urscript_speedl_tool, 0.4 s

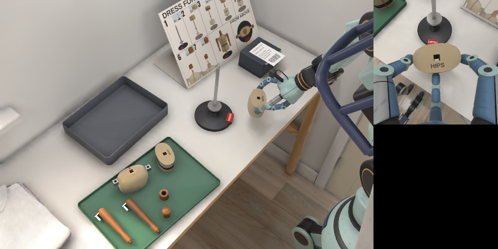R 279 1119 977, -61 79 10, 54 31 78, 69, tips 0 -55 147, 50 31 146, -12 7 146. Base. Camera 1218, 1 78 62, 100 -1 0

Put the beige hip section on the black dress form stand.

speedl(in_tool([0.040, -0.010, -0.015, 0.00, 0.00, 0.00]), a=5)
rq_move(157)
set_thumb([0.000, 0.010, -0.006])
set_index([0.003, 0.002, -0.001])
set_middle([-0.002, -0.003, 0.002])
set_base([0.000, 0.000, 0.000])
